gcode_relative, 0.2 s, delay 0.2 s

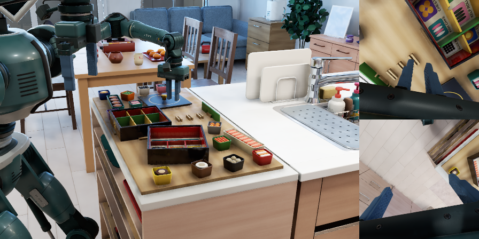R 391 -273 359, 0 0 -100, 0 100 0, 110. L 465 353 117, -1 -1 -100, -95 31 0, 22. Base. Camera 750 -1057 590, -17 92 -37, 98 18 0

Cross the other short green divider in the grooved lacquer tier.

T2 G91 G1 X41.7 Y19.7 Z1.8 A-0.1 B0.1 C13.8 S22.0
